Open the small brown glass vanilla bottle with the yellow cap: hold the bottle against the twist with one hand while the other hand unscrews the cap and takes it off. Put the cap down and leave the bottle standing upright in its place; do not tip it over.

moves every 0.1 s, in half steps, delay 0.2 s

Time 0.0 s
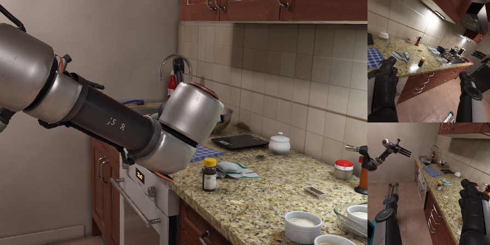C512 R505541459490522597597479514126t500425645i523574647m500574647r477574647e444501359 L427550603596516475483462409126t500576645i523426647m500426647r477426647e320602594

hold
B500500506
B500500520
B500500538
B500500552
B500500559
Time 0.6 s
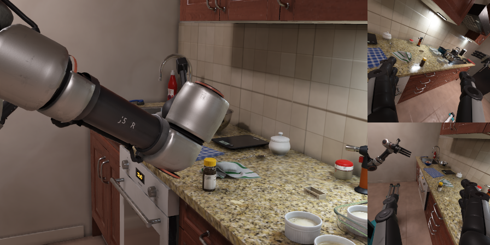C512 R507541467485522596596479520126t500425645i523574647m500574647r477574647e452501364 L421550606597516481488462408126t500576645i523426647m500426647r477426647e314602591

B500500559
B500500551
B500500537
B500500518
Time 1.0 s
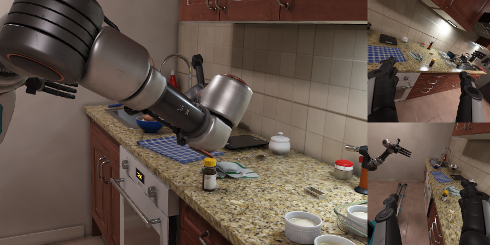C512 R509541493468522592591479536126t500425645i523574647m500574647r477574647e473501381 L400550615599516498504462408126t500576645i523426647m500426647r477426647e298602582

hold
hold
hold
hold
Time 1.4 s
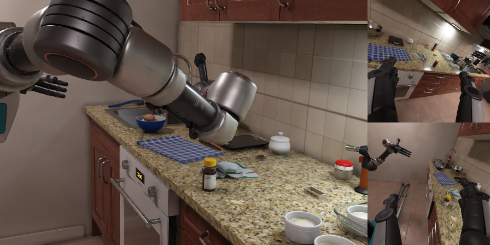C512 R509541498465522591590479539126t500425645i523574647m500574647r477574647e476501385 L396550616599515501507462408126t500576645i523426647m500426647r477426647e295602579

hold
R501512520495498493500t500504500i500496500m500496500r500496500 L516514499502500502500t500496500i500504500m500504500r500504500
R502524539492498487500t500509500i500491500m500491500r500491500 L533526497503502505500t500490500i500510500m500510500r500510500
R503532553489496484500t500511500i500489500m500489500r500489500 L549534496507502509500t500488500i500512500m500512500r500512500
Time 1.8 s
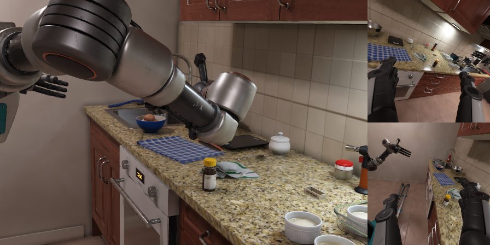C512 R509543500465525590588476540126t500427645i523571647m500571647r477571647e477502385 L399552616599516501507463407126t500573645i523429647m500429647r477429647e296602580

R504536563485494479500t500510499i500489499m500489499r500489499 L558540491508504513500t500490500i500511500m500511500r500511500
R506536560487496480500t500508499i500489499m500489499r500489499e536634526 L557538489508504513500t500492500i500511500m500511500r500511500
R509528546489498482500t500507500i500489500m500489500r500489500e527628531 L546530490506504511500t500493500i500511500m500511500r500511500
R506522537490496484500t500506500i500488500m500488500r500488500e524588537 L536522490507502509500t500494500i500511500m500511500r500511500
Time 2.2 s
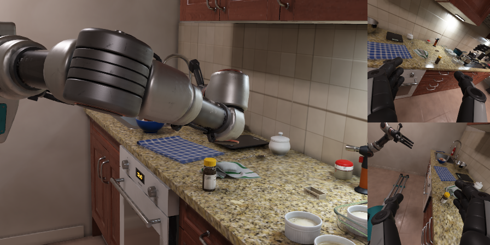C512 R510551513467538587583468546100t500439645i523556646m500556646r477556646e485522390 L411560614597525499507469405100t500561646i523443647m500443647r477443647e301602584

R502520537490496486500t500507500i500494500m500494500r500494500e527534535 L534520490507502509500t500494500i500509500m500509500r500509500
R502520537490496488500t500508500i500495500m500495500r500495500e529496533 L534520490507504509500t500493499i500504500m500504500r500504500
R504520537490496488500t500509499i500497500m500497500r500497500e527486531 L536518492507504509500t500492499i500503500m500503500r500503500
R504520535490496486500t500501500i500498500m500498500r500498500e527478531 L538518490506504511500t500496500i500501500m500501500r500501500
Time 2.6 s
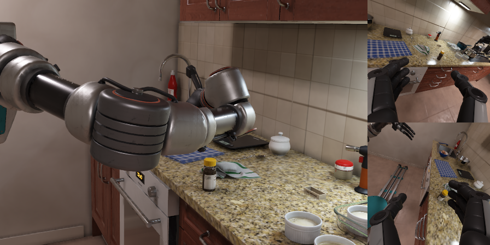C512 R511555520468546583579464550086t500445645i523548646m500548646r477548646e491533398 L418564612595531499507473404085t500556646i523452647m500452647r477452647e306603589

R505520533490494486500t500511500i500491500m500491500r500491500e527472531 L539520486506504511500t500490501i500508500m500508500r500508500
R505518533490494486500t500502500i500499500m500499500r500499500e527472533 L539518486507504509500t500498500i500501500m500501500r500501500
R505522543489494484500t500505500i500497500m500497500r500497500e533468546 L548520482508506513500t500495500i500502500m500502500r500502500
R509530556485492479500t500501500i500503500m500503500r500503500e540458562 L565526476511508518500t500483498i500507499m500507499r500507499
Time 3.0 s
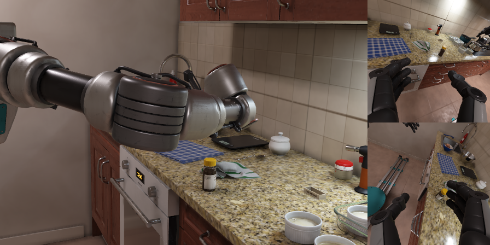C512 R512559528470555578573460556073t500452645i523543647m500543647r477543647e497528405 L426569610592538498506479402073t500548646i523457647m500457647r477457647e314603594

R512534563482488477500e544452576 L578532472513508518500t500499500i500498500m500498500r500498500
R513536565478486476500e538450587 L582534469513510520500i500497500m500497500r500497500
R514534563478486474500e535448595 L583532465513510520500t500507500
R514532559478484474500e529460596 L583532463513510520500
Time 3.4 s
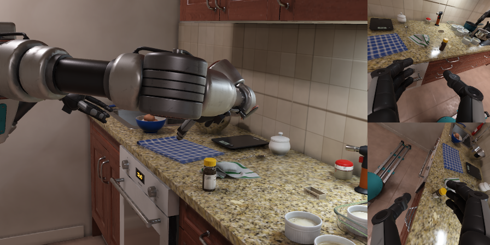C512 R514567541473569567560457567075t500453645i523545647m500545647r477545647e505518422 L442576604586551496502488401068t500543645i523457647m500457647r477457647e330602600

R513528557478484476500e522466597 L584530461511510518500
R513528555477484478500 L584530459510510516500
R515528553477482478500 L584530461508508513500
R516526551477482478500 L584532461507506507500
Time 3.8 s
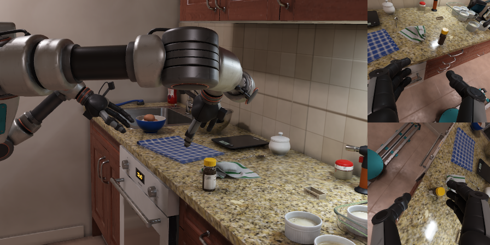C512 R517575555480585550541461582075t500453645i523545647m500545647r477545647e510511443 L463584594577564495495498400074t500547645i523455647m500455647r477455647e351599602

R516524547477482480500 L584534461504504499500e554500467
R515522543477480480500 L582536461500502488500e537512451
R516522539477480482500 L580538461497502479500e519518446
R518520536476480484500 L578542460497500471500e509522447
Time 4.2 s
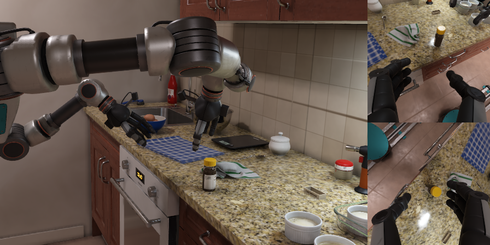C512 R521580564487593534525470592075t500453645i523545647m500545647r477545647e510507465 L479590587577563494493500400074t500547645i523455647m500455647r477455647e363598596

R519520534474478484500 L577546464497500467500e503522448
R517518531474478484500 L574550468496500465500
R515516529476480486500 L565550474495498467500
R513512520479484490500 L552548480497498471500
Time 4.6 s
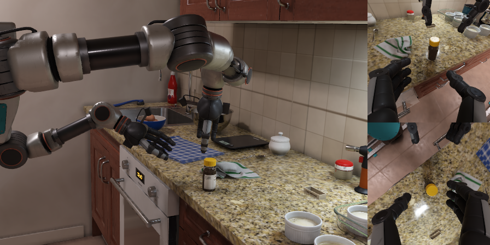C512 R525584571494599514506486599075t500453645i523545647m500545647r477545647e506507484 L497600579589545493492500400074t500547645i523455647m500455647r477455647e366602585

R510510514485488493500 L538542488498498477500
R509508510489490494500 L525534494499500484500
R505504505493494495500 L514522498
R502502502 L506510501499498496500
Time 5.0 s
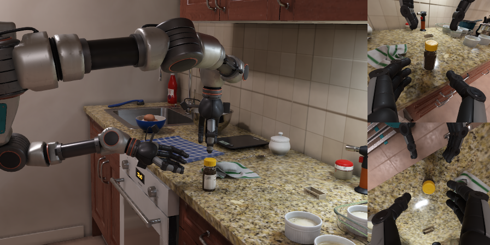C512 R527587574499600501495499600075t500453645i523545647m500545647r477545647e501509497 L506608576595529492492500400074t500547645i523455647m500455647r477455647e368602584

hold
R500500498500500500500
hold
Rt500505500i500495500m500495500r500495500 L508504499500500498500t500495500i500505500m500505500r500505500
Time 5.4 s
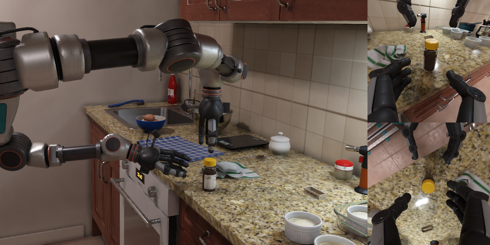C512 R527587574500600500494500600075t500453645i523545647m500545647r477545647e501509498 L507610576596527493493500400074t500547645i523455647m500455647r477455647e368602584

R502506500500502500500t500510500i500489500m500489500r500489500 L521510497499502496500
R502510500t500503500i500498500m500498500r500498500 L536514494499502492500i500505500m500505500r500505500
R502512500500504500500t500515498i500493500m500493500r500493500 L548516492498500488500t500496500i500505500m500505500r500505500
R504512499500504500500t500503500i500497500m500497500r500497500 L555518489498500488500t500496500i500505500m500505500r500505500
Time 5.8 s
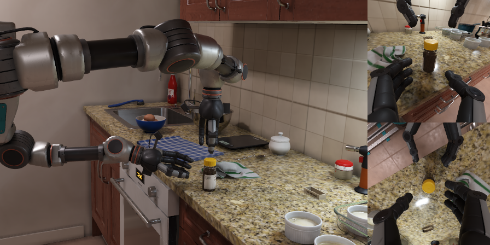C512 R528588574500600500496500600063t500459645i523539647m500539647r477539647e501510498 L513612575597523492492500400065t500543645i523459647m500459647r477459647e372599587

R504514499500504500500t500501500i500499500m500499500r500499500 L551518496500500490500t500495500i500505500m500505500r500505500
R504516501500506500500t500513498i500491499m500491499r500491499 L548516504500498490500t500495500i500505500m500505500r500505500
R502516500500506500500t500501500i500499500m500499500r500499500 L540510501499500492500t500495500i500505500m500505500r500505500
R502516498500506500500i500499500m500499500r500499500 L529504497499502494500t500495500i500505500m500505500r500505500
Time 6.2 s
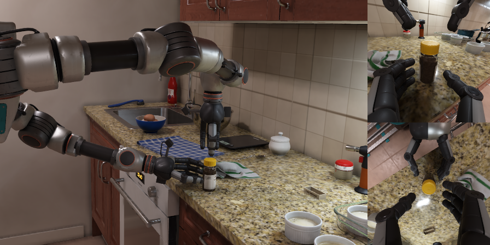C512 R529592574500600500500500600049t500467645i523534646m500534646r477534646e501512498 L524615575599514493493500400055t500538645i523465647m500465647r477465647e388582598

R500516498500506500500 L515502494t500495500i500505500m500505500r500505500
R500516500502506500500 Lt500495500i500505500m500505500r500505500
R500514500502506500500 L500500498t500495500i500505500m500505500r500505500
R500512500500504500500 Lt500494500i500505500m500505500r500505500
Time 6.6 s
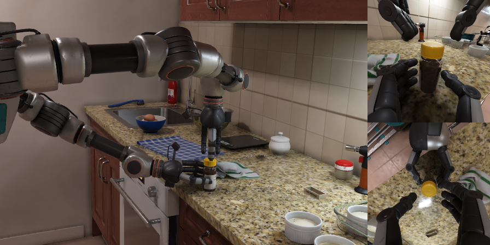C512 R529595574500600500504500600052t500465645i523534646m500534646r477534646e501514499 L527615574599512492492500400044t500533645i523471647m500471647r477471647e395576597

R500508500t500499500 Lt500494500i500505500m500505500r500505500
R500506500500502500500 Lt500499500i500505500m500502500r500506500
Lt500496499i500502499r500502499
Lt500482495i500508498m500509498r500508498
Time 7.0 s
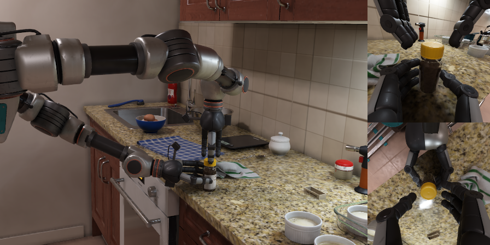C512 R529597574500600500506500600053t500464645i523534646m500534646r477534646e501515499 L527615574599512492492500400040t500531646i523475647m500473647r477474647e395576597

Lt500469488i500514495m500515495r500514495
Lt500464484i500518494m500519494r500518494
Rt500501500i500499500m500499500r500499500 Lr500519494
R500506500t500505500i500495500m500495500r500495500 Li500519494m500520494r500520494
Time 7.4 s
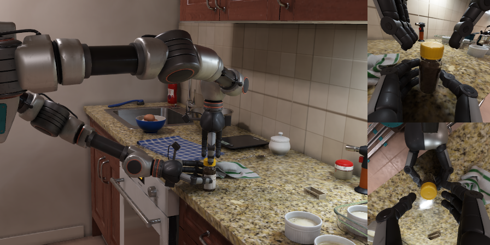C512 R529597574500600500506500600053t500464645i523534646m500534646r477534646e501515499 L527615574599512492492500400036t500528645i523475646m500474647r477474647e395576597

R498514498
R498516498t500505500i500495500m500495500r500495500
R500514500t500505500i500495500m500495500r500495500
R500510500t500505500i500495500m500495500r500495500
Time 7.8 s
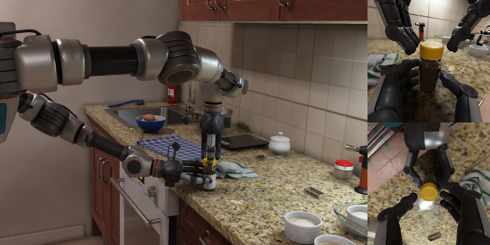C512 R529599573500600500506500600045t500468645i523530647m500530647r477530647e501517499 L527615574599512492492500400035t500528644i523475646m500474647r477474647e395576597

R500504500t500505500i500495500m500495500r500495500
Rt500505500i500495500m500501500r500495500
Rt500505500i500495500m500501500r500495500
Rt500505500i500495500r500495500
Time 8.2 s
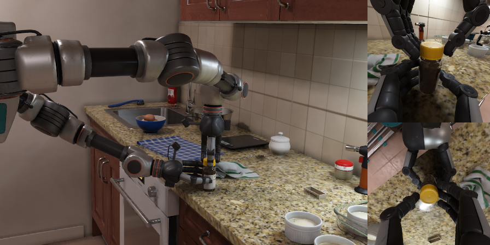C512 R529600574500600500506500600037t500473645i523524647m500527647r477524647e501517499 L527615574599512492492500400035t500528644i523475646m500474647r477474647e395576597

Rt500499500i500495500r500495500
Rt500499500i500495500r500495500
Ri500498500r500495500
Ri500501500r500495500
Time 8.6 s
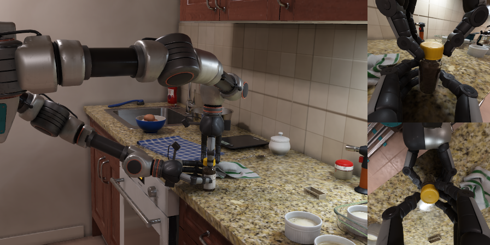C512 R529600573500600500506500600037t500474645i523520647m500529647r477519647e501517499 L527615574599512492492500400035t500528644i523475646m500474647r477474647e395576597

Ri500501500r500495500
Rr500495500
Rr500495500
Rr500495500
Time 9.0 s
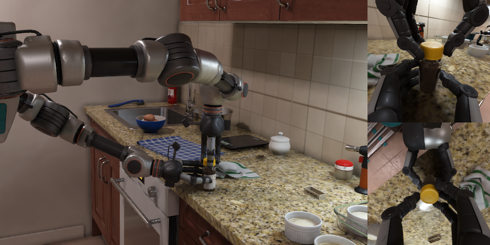C512 R529600573500600500506500600038t500474645i523520647m500529647r477513647e501517499 L527615574599512492492500400035t500528644i523475646m500474647r477474647e395576597

Rr500495500
Rr500495500
Rt500503499i500498499r500499499
Rt500516495i500491497m500492498r500494497
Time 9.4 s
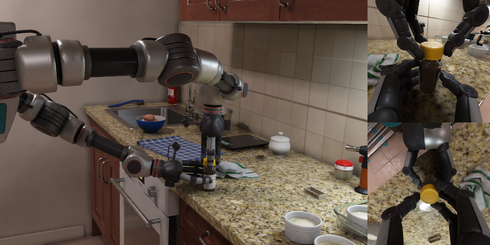C512 R529600574500600500506500600037t500474645i523520647m500529647r477507647e501517499 L527615574599512492492500400035t500528644i523475646m500474647r477474647e395576597

Rt500528488i500485495m500485496r500488494
R500500500500492498500t500533483i500482493m500481494r500484492
R500498502500480498500t500531484i500482493m500480494r500489494
R500498502500470500500i500480492m500477493r500497499
R502498500500462500500i500479492m500476493r500504503
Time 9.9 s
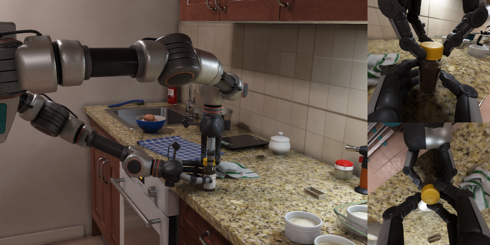C512 R529601573500600500502500600032t500479644i523519646m500529646r477496641e501517499 L527615574599512492492499400035t500528644i523475646m500474647r477475647e395576597

R502498500500452500500r500506505
R500498500498444500500r500506504
R498500500498434500500
R498500502500426500500
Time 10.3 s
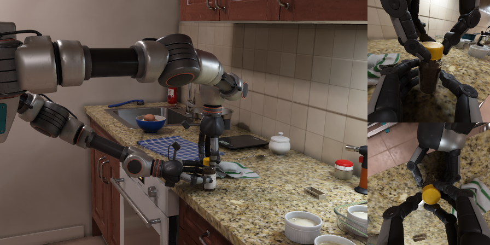C512 R529600573500600501472500596032t500480643i523518646m500529647r477495641e501518498 L527615574599512493493499400035t500528644i523475646m500474647r477475647e395577596

R500500502500446502500
R500500500498476502500m500474492r500503502
R500500500498494500500
hold
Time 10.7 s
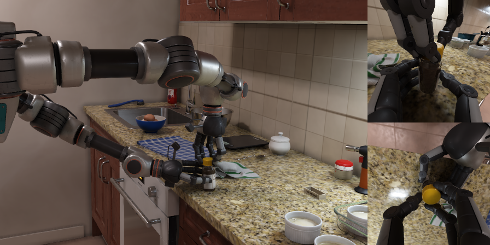C512 R529600574500600500434500575032t500480643i523518646m500530647r477496642e501519498 L527615574599512492492499400035t500528644i523475646m500474647r477474647e395576597

Ri500479491m500474491r500504502
R500500500500482500500
R500500500500456500500r500505503
R500500500498430500500 Lm500521493r500520493
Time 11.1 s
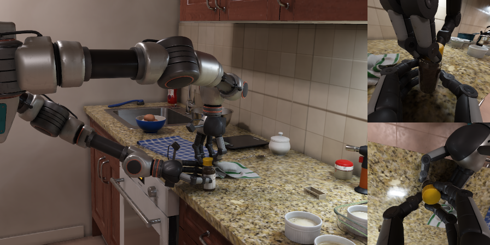C512 R529600574500600501430500571032t500480643i523518646m500530647r477496642e501519498 L527615574599512492492499400035t500528644i523475646m500474647r477475647e395576597

R500500500498410500500
R500500500498400500500
R500502498498396500500t500528486r500506503
R500502498500396500500
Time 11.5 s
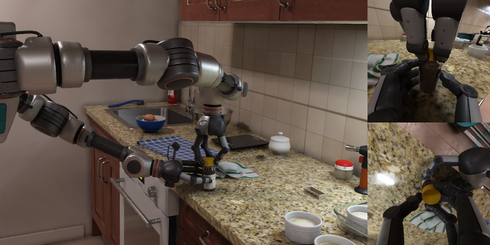C512 R529600574500600500403500526032t500480643i523518646m500530647r477497642e501520498 L527615574599512492492500400035t500528644i523476646m500475647r477474647e395576597

R501502496500398500500
R503502496498398500500r500507504
R503502496498398500500
R503502496500396498500
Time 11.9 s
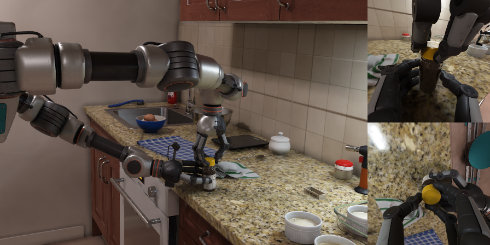C512 R528600574500600501413500450032t500480643i523518646m500530647r477497642e501521498 L527615574599512492492500400035t500528645i523477646m500475647r477475646e395576596

R503502496500396498500
R505502495500398500500i500478491r500508504
R505502495500398500500
R505502497500398498500
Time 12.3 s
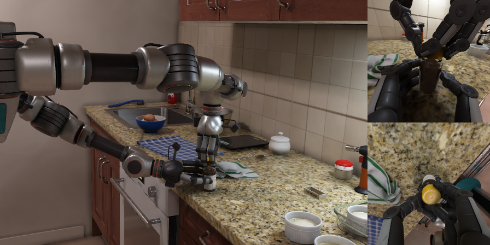C512 R528600574499600500483500401032t500480643i523518646m500530647r477497643e502523498 L527615573599512492492501400035t500529645i523477646m500475647r477475646e395576596

R505502497500398498500r500509505
R505502497500396498500i500479491m500474491r500506503e502494498
R505502497500396500500r500504502
R507502497500398500500r500502500
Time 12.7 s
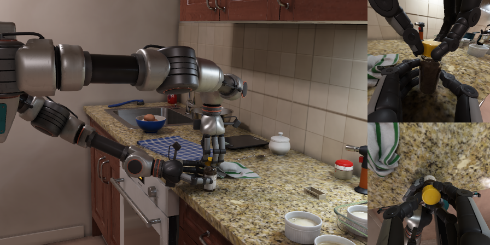C512 R528600574500600500558500418032t500480643i523517646m500529647r477500645e502522498 L528615574599513492492500400035t500528644i523476647m500475647r477475646e395576596

R507504497500398500500
R506504499500398500500
R504504499500398500500
R506504499500398500500
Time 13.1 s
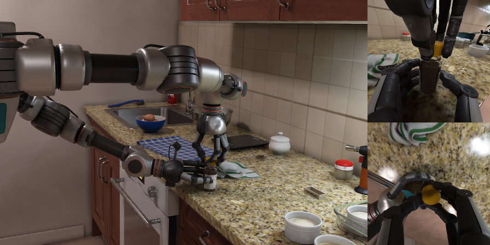C512 R528600574500600500596500473032t500480643i523517646m500529647r477500645e502523497 L528615574599513492492500400035t500528644i523475647m500475647r477475646e395576596

R506504501500398500500
R506504501500410500500
R504504501500426500500
R504498501500454500500
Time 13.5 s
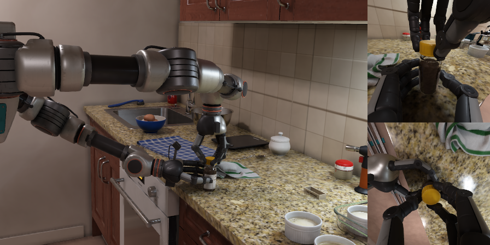C512 R528600573500600500584500554032t500480643i523517646m500529646r477501645e502524497 L527615574599513492492499400035t500528644i523475647m500475647r477475646e395576597

R504488503500482500500
R504478503
R502472502
R502470502
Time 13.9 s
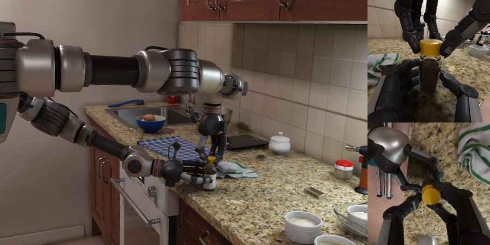C512 R529598573500600500571500570032t500480643i523517646m500529647r477501645e502523496 L527615574599513492492499400035t500528644i523475647m500475647r477475646e395576597

R500474500t500527487r500502502
R500484500t500522491i500482493m500477492r500505503
Rt500519493i500484494m500479493r500507503
Rr500505502
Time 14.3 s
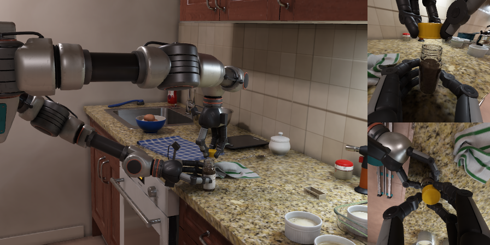C512 R529592574500600500571500570032t500480643i523517646m500529647r477502646e503520496 L527615574599512492492500400035t500528644i523476647m500475647r477475646e395576597

hold
Rt500520492r500502501 Lt500469488i500517494m500518494r500517495
R503498484500502500500 Lt500486496i500508498m500508498r500508498
R506498463500506500500 Lt500501500i500500501m500500501r500500501
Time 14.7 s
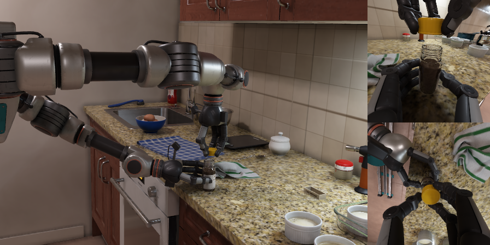C512 R529592574500600500571500570032t500479644i523517646m500529646r477504647e503520496 L527615574599512492492500400035t500528644i523476647m500475647r477475646e395576597

R511502435500512500500 Li500499500m500499500r500499500
R515510413500516500500i500485494r500500499e528486416 Lt500501500i500498500m500498500r500498500
R516526407500518502500t500521491r500499499 Lt500501499i500498499m500498499r500498499
R515544413500518502500t500520492 Lt500503500i500496500m500496500r500496500
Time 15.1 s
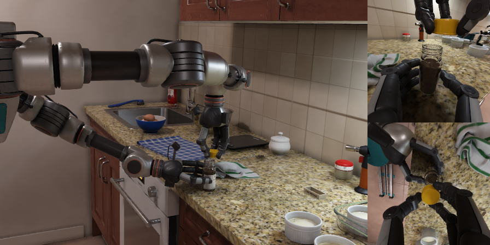C512 R530593563501600500576499565032t500479644i523517646m500529646r477505647e508518482 L527615574599512492492500400040t500531645i523474647m500473647r477473647e395576597

R512566431500518500500r500501500 L491500503500500502500t500510500i500489500m500490500r500490500
R509582449500518500500 L481498505501500506500t500515501i500484500m500485500r500486501
R505578468498514502500 L468496507501500508500t500518500i500482499m500482499r500482500
R503560484498508500500 L458492507500500510500t500514500i500485499m500485499r500485500
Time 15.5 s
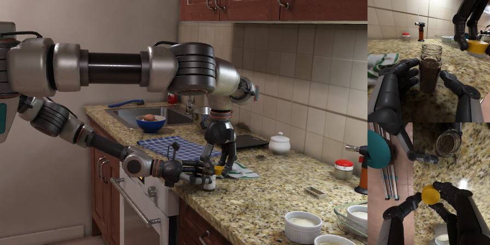C512 R534604546501600500584499554032t500479644i523517646m500529646r477504646e511523469 L526615574599514492492500400051t500536645i523467647m500467647r477467647e392578598

R501546494500504500500 L452486506500500510500
R499534496 L445480515502500511500i500495500m500496500e418596423
R501528496 L438480528502498512500e430566446
R502524498 L437478536502498514500e441540474
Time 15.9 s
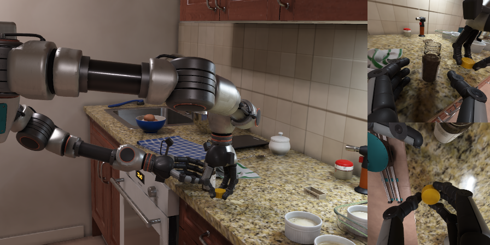C512 R534617543500600499587501549032t500479644i523517646m500529646r477504646e510529469 L516613575597522491491499400082t500551645i523451646m500450646r477451647e375596589

R500520500 L432474543501500516500
R500512502 L427466549501500518500
L429458551501500518500
Rt500523490i500484493m500479493r500499500 L434454554501500518500e467494541
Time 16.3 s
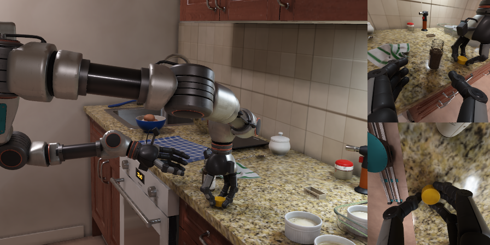C512 R534622542500600500587500549032t500479644i523517646m500529646r477504646e510531470 L501608584594533492492500400084t500552645i523450646m500450646r477450647e363602588

Rt500526488i500482492m500477492r500496499 L442452557503500519500
Rt500529485i500480491m500475491r500495498 L449450560501500518500
L455446565501500518500
L463446565501500516500e501466557
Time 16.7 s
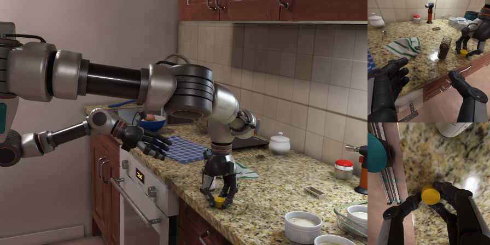C512 R534622542500600500587500549032t500479644i523517646m500528646r477503646e510531470 L486598596588546494493501400084t500552645i523450646m500450646r477450647e356600598

Rt500529486r500497499 L475452555500500514500
R500502500 L485460544500500512500
L490472533501500508500
L494482521501500504500
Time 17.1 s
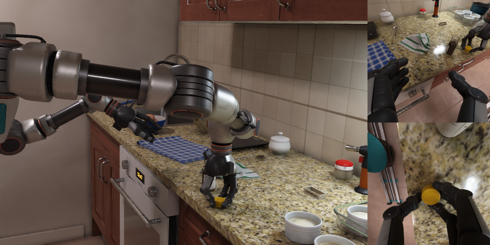C512 R534622542500600500587500549032t500479644i523517646m500529646r477503646e510531470 L478588609583556494493500400084t500552645i523450646m500450646r477450647e356593609

hold
L502498502500500502500
hold
hold
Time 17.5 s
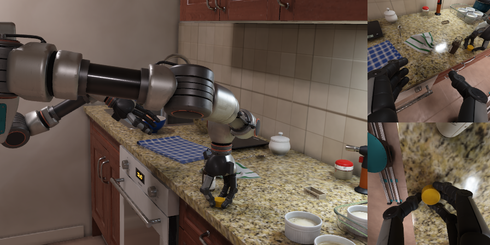C512 R534622542500600500587500549032t500479644i523517646m500529646r477503646e510531470 L477585613581559495493500400084t500552645i523450646m500450646r477450647e357590611

hold
Rt500525489i500483493m500478493
Rt500511497i500493498m500491498r500499500
Rt500499500i500501500m500500501r500501500
Rt500499500m500501500
Rt500499500i500501500m500501500r500502500
